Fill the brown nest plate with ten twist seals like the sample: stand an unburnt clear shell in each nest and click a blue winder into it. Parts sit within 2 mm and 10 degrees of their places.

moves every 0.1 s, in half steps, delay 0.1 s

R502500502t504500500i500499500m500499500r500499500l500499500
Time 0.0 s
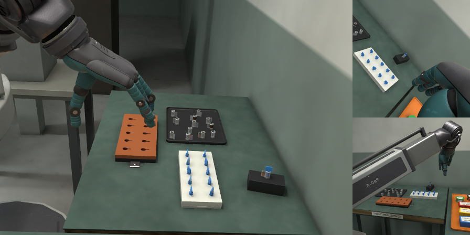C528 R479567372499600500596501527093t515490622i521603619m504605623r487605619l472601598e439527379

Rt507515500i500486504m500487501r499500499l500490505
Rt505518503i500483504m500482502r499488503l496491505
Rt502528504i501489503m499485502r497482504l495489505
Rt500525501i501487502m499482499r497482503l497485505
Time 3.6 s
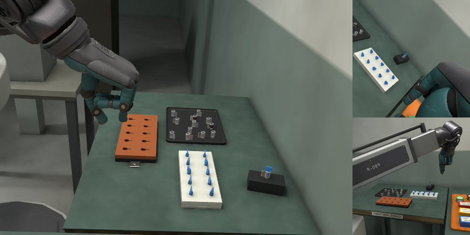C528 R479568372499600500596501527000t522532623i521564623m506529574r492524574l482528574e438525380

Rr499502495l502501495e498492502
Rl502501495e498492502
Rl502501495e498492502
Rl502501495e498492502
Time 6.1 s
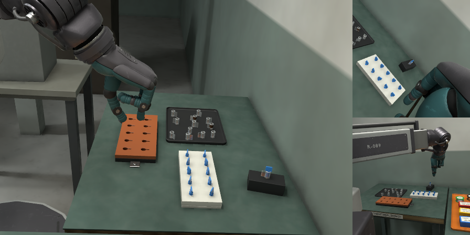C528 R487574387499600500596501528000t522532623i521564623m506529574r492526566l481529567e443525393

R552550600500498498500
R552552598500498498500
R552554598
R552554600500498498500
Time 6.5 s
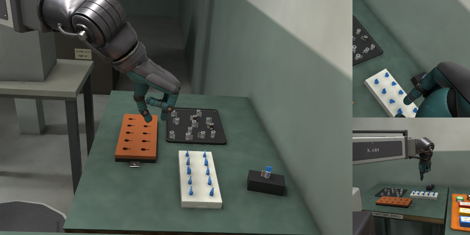C528 R498585408499600499596501530000t522532623i521564623m506529574r492526566l481529567e452534410

R552556600502496498500
R552558598
R551558595
R546554588500498498500
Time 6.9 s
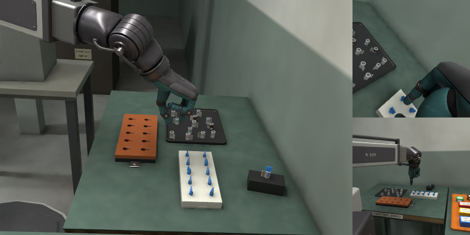C528 R508597428499600500595501531000t522532623i521564623m506529574r492526566l481529567e461544426

R540548575
R530534553
R520520532
R509510516
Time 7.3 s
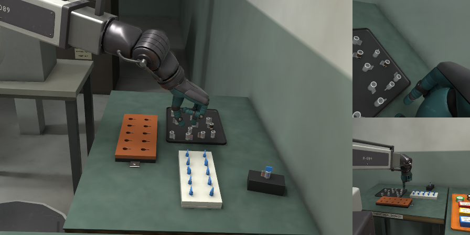C528 R517607444500600500595501532000t522532623i521564623m506529574r492526566l481529567e468552438

hold
hold
hold
hold
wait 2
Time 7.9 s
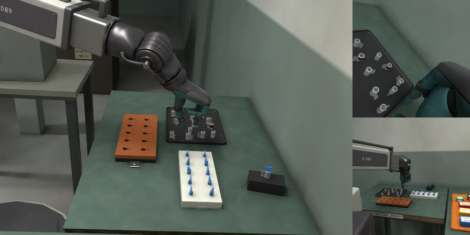C528 R518608446500600500595500532000t522532623i521564623m506529574r492526566l481529567e469553440

R500500498
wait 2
R502502500
B499500500
R502500500 B491500500
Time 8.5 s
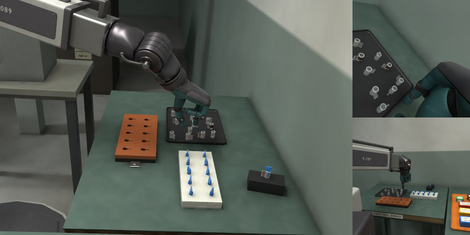C528 R518608446500600500595500532000t522532623i521564623m506529574r492526566l481529567e469553440

B476500500
B461500500
B452500499
B452500499
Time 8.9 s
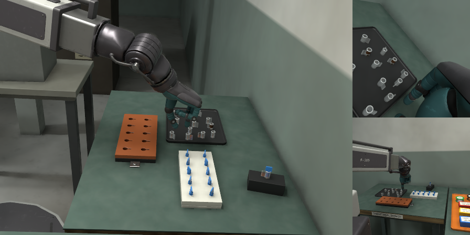C528 R509609443500600500595500532000t522532623i521564623m506529574r492526566l481529567e460553437

B459500500
B472500500
hold
hold
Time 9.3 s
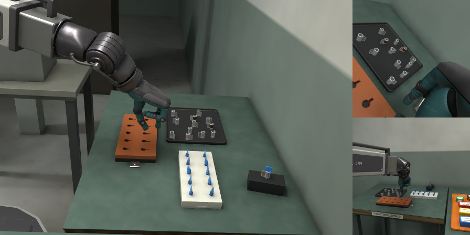C528 R492608438500600500595500532000t522532623i521564623m506529574r492526566l481529567e444553432

hold
hold
hold
hold
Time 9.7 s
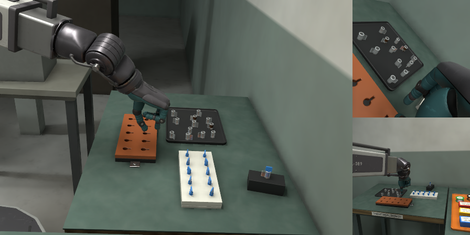C528 R492608438500600500595500532000t522532623i521564623m506529574r492526566l481529567e443553432

hold
R511502504502498500500
R523502509504496501500
R544504515507490503500
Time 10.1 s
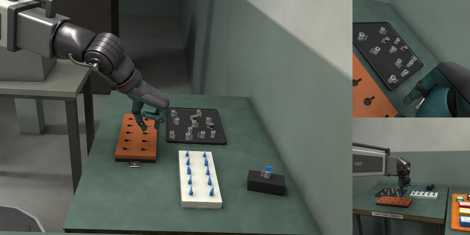C528 R493608439500600501595500532000t522532623i521564623m506529574r492526566l481529567e444553432

R563506520509486506500
R579512526513484507500
R582516528513484507500
R576518527513486505500
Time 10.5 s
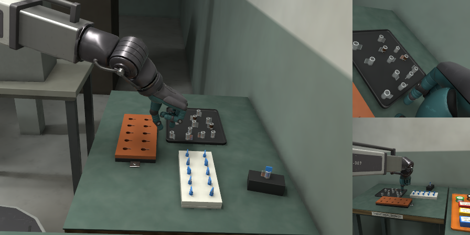C528 R505609443496600507591501541000t522532623i521564623m506529574r492526566l481529567e459555430

R565518523511486504500
R546516515507490503500
R529510510506494503500
R513504505
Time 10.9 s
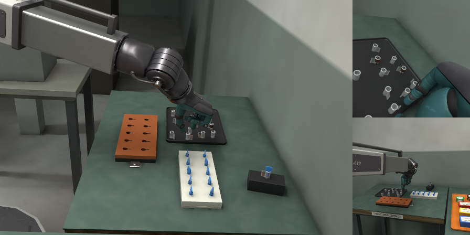C528 R518613448491599514587501550000t522532623i521564623m506529574r492526566l481529567e476559429

hold
hold
hold
hold
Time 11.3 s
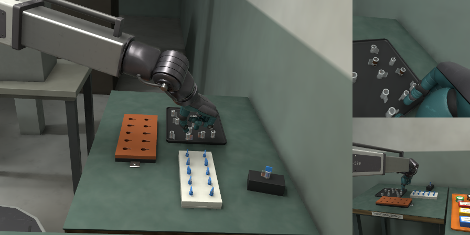C528 R520614448490598515586501551000t522532623i521564623m506529574r492526566l481529567e478560429

R496516509
R491532517500498498500
R491530515
R495520507500498500500
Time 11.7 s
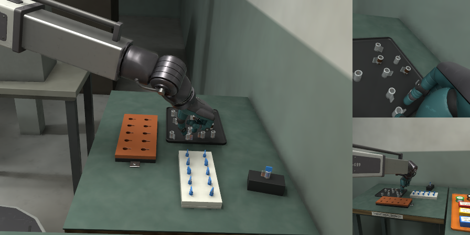C528 R518618451491598515586500551000t522532623i521564623m506529574r492526566l481529567e477563430

R500510502
hold
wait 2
Rt500505500i500494499
hold
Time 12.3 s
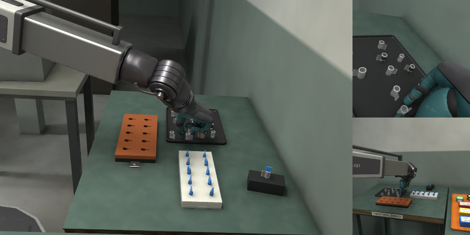C528 R518620451491598515585500552000t522532623i521564623m506529574r492526566l481529567e477565431

hold
hold
Rt499503499i501497499
Rt499504498i501495499
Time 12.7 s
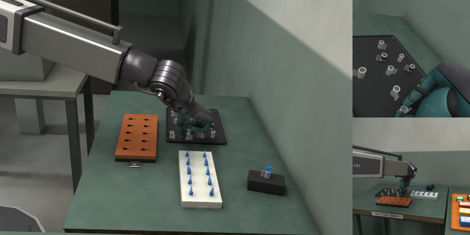C528 R518620451491598515585500552000t522535623i521559622m506529574r492526566l481529567e477565431

Rt499505498
Rt501506498i500497499
Rt502507498i499495499
Rt502508498i498495499
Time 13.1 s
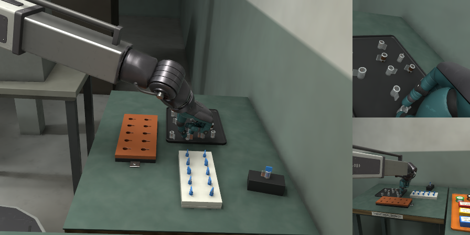C528 R518620451491598515585500552000t520536622i522559622m506529574r492526566l481529567e477565431

hold
hold
R500492500
R500482500
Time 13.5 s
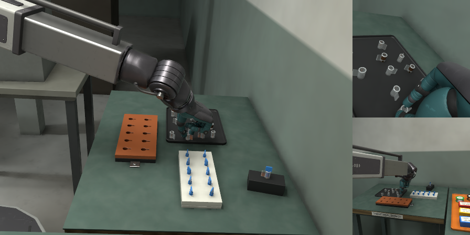C528 R518620451491598515585500552000t522537623i520559622m506529574r492526566l481529567e477565431

R500472502
R500466500
R491472496498498498500
R476480487499494496500
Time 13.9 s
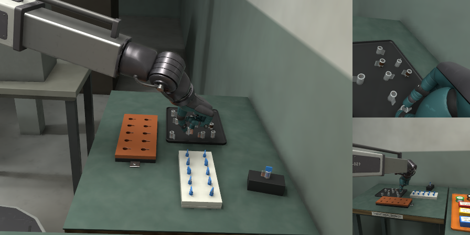C528 R518614451491598515586500552000t522537623i520559622m506529574r492526566l481529567e476560431

R454486475500490492500
R432490464498486487500
R415494457497484485500
R409496454497482485500
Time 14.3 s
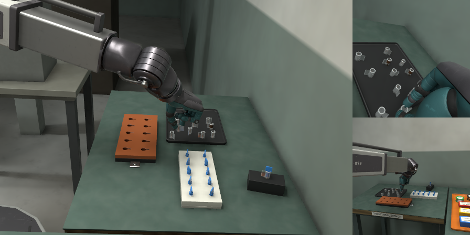C528 R509611446496599513582495557000t522537623i520559622m506529574r492526566l481529567e466558427

R406500451497482485500
R408504451499482484500
R415508455501482486500
R428512461500484488500
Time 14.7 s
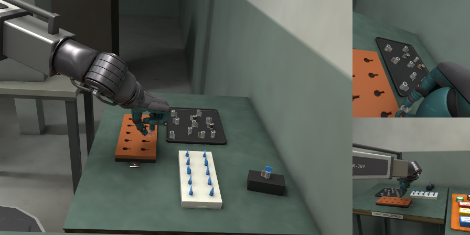C528 R489610436507599512573487568000t522537623i520559622m506529574r492526566l481529567e445559418

R450512472499488494500
R471510482499494496500
R487506491
hold
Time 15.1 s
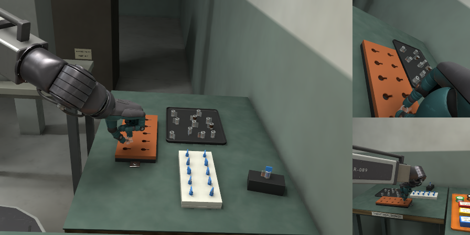C528 R477612430513598513565481573000t522537623i520559622m506529574r492526566l481529567e434561412

hold
R502500502500498502500
hold
hold
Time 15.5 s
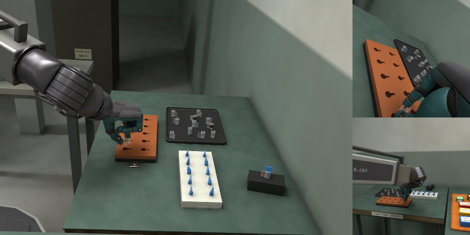C528 R477612430513598513565482574000t522537623i520559622m506529574r492526566l481529567e433561411

R502508500498492500500
R502516500496484499500
R502516500498488502500
R502512500
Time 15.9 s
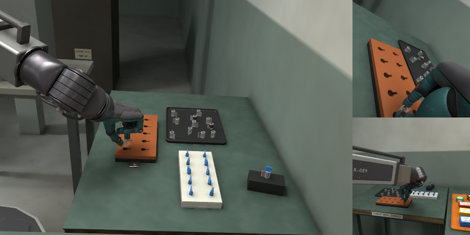C528 R477614430513598512560483578000t522537623i520559622m506529574r492526566l481529567e435562411

R500506502500500508500
R502504502499500516500
R508504502499500524500
R510506500499500526500
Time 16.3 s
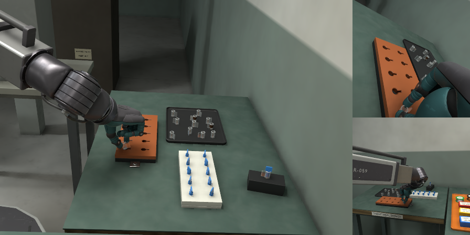C528 R476616430506599512560487579000t522537623i520559622m506529574r492526566l481529567e438563410

R508504500499500518500
hold
hold
hold
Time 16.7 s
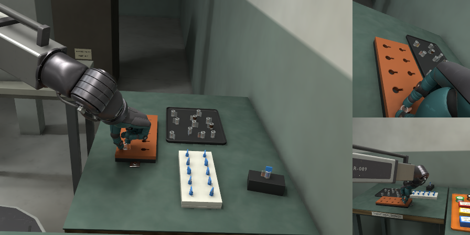C528 R477616430494599511561495579000t522537623i520559622m506529574r492526566l481529567e444562410

hold
R504504501501500506500
R506506499500500512500
R506504499500500510500
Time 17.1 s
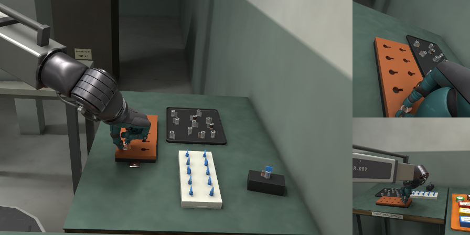C528 R477617430492599512561496579000t522537623i520559622m506529574r492526566l481529567e445562410

hold
R502500500
hold
Rt502494500i500503501
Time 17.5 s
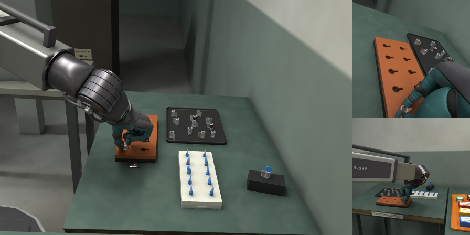C528 R478617430488599512562498579000t522537623i520559622m506529574r492526566l481529567e448562410

Rt503492500
Rt504492499i499503500
Rt501494500i500503501
Rt498500500i500503501
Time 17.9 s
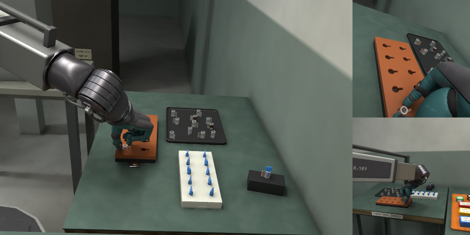C528 R478617429488599512562498579000t525530622i520561622m506529574r492526566l481529567e448562410

Rt497502500
Rt497503500i501501500
Rt498502500
hold
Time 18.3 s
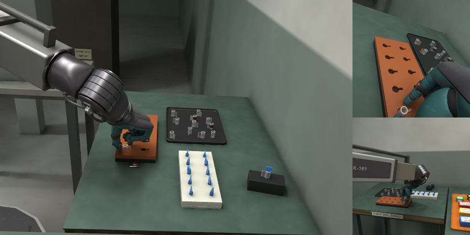C528 R478617429488599512562498579001t523530622i520564623m506529574r492526566l481529567e448562410

hold
R502490500
R502480502
R510480512498498498500
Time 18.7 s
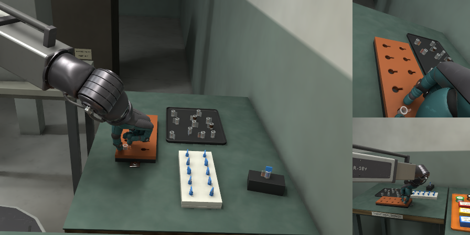C528 R478616429488599512562498579000t521531622i521564623m506529574r492526566l481529567e448562410

R521484527497494495500
R541488551493490493500
R559490575490488488500
R572492591487484483500
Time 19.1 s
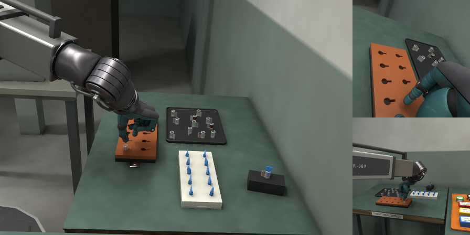C528 R482612435490599508558499581000t521531622i521564623m506529574r492526566l481529567e451558415

R577494598487482481500
R580498601490482480500
R579502599490484480500
R572510591491484482500
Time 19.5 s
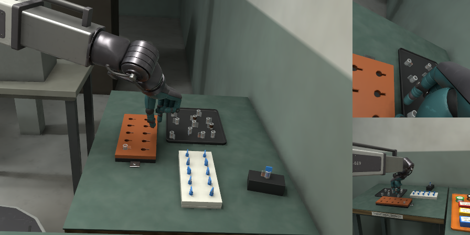C528 R499611455502600499547500588000t521531622i521564623m506529574r492526566l481529567e463556434

R560516577493486482500
R544516555494490487500
R526514534498494491500
R513508515
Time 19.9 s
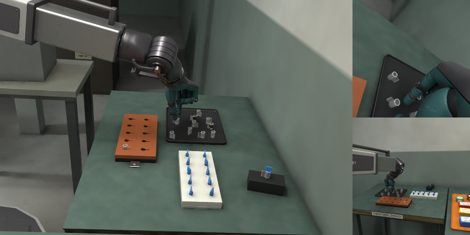C528 R512614471514599493539501592000t521531622i521564623m506529574r492526566l481529567e473558449

hold
R502500500
hold
R500502500
R491510502
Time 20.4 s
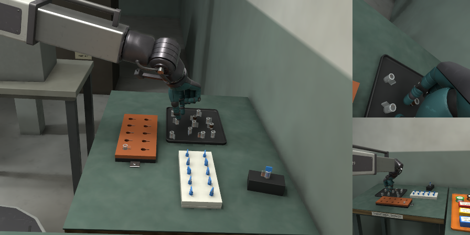C528 R513615473516599493537500593000t521531622i521564623m506529574r492526566l481529567e474559451

R485520505
R487522506
R493518503
hold
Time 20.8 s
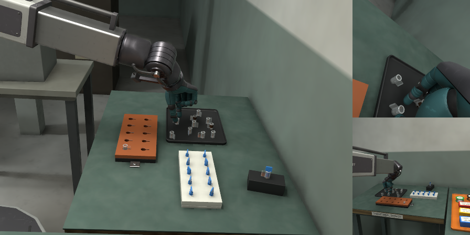C528 R511618473516599493537500593000t521531622i521564623m506529574r492526566l481529567e472562451

hold
hold
Rt500506500i500497500
hold
Ri500497500
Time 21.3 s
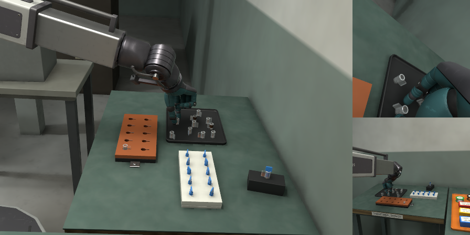C528 R511619474516599493537500593000t521532622i521564623m506529574r492526566l481529567e471563451

Ri500496499
hold
Rt499501500i500495499
Ri500497499
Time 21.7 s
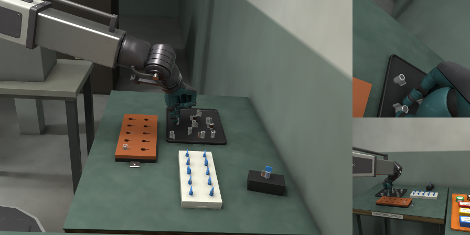C528 R511619474516599493537500593000t521536623i521560622m506529574r492526566l481529567e472563451

Rt499503499i500497499
Rt501503498i500497499
hold
Rt502503498
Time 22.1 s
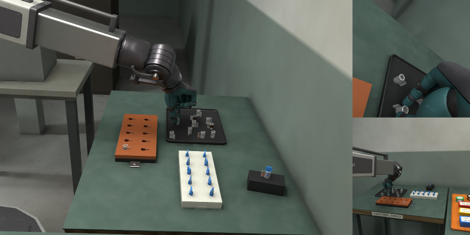C528 R511619474516599493537500593000t521536623i521559622m506529574r492526566l481529567e472563451

hold
hold
R502492500
R502482500
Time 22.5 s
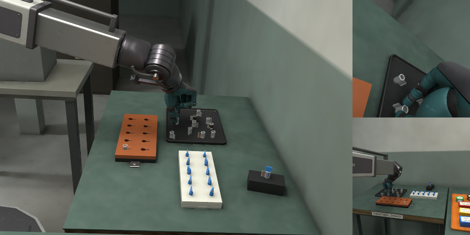C528 R511619474516599493537500593000t522536622i521559622m506529574r492526566l481529567e472563451

R500472500
R500466498500502500500
R499464494500510500500
R496468489500520502500
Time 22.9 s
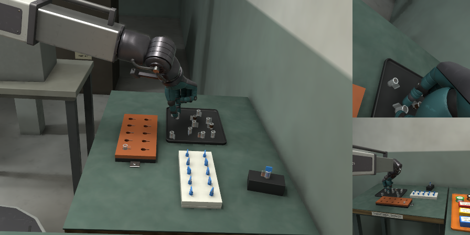C528 R511614473516599493538500593000t522536622i521559622m506529574r492526566l481529567e471558451

R488480477501540504500
R485490464503558505500
R480494457505572505500
R477496453505578505500
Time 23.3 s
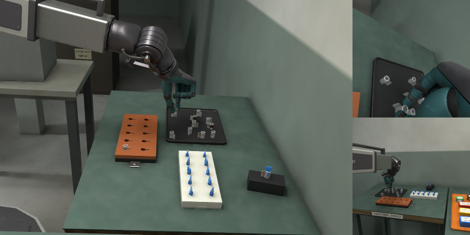C528 R509609469511599491562500579000t522536622i521559622m506529574r492526566l481529567e464554451

R477496453506580503500
R477496453508582502500
R476498455508582502500
R474500454506582501500
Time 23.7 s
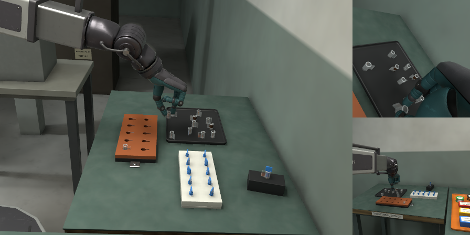C528 R503608459503600492595500532000t522536622i522559622m506529574r492526566l481529567e452553452

R474502454506582501500
R474502454506582499500
R474502454504582499500
R474504454504580499500
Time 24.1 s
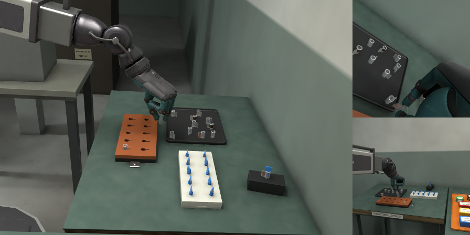C528 R497608449500600498596500473000t522536622i522559622m506529574r492526566l481529567e445553455

R476504457505580497500
R474506456503582496500
R474508456501584496500
R475510459501582496500
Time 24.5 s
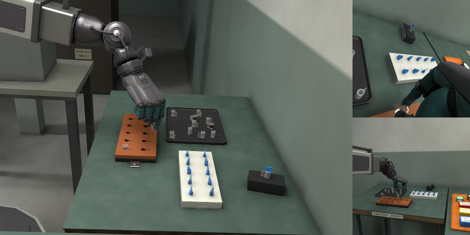C528 R491608440503600502565500424000t522536622i522559622m506529574r492526566l481529567e445553458

R479516463501574496500
R482520468501562496500
R488518477500546498500
R492512486498530500500
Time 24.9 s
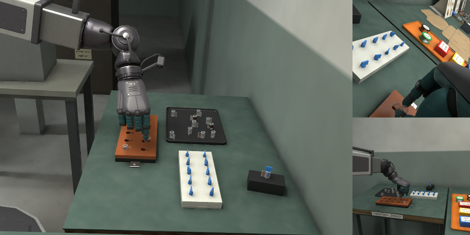C528 R487611432508600501517499401000t522536622i522559622m506529574r492526566l481529567e450556459

R497506493
R500502498500504502500
hold
hold
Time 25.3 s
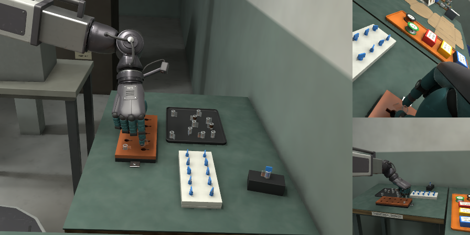C528 R485612430509600499503499400000t522536622i522559622m506529574r492526566l481529567e452557459

R502508500500492502500
R504514501498486502500
R504514501
R502510500500496502500
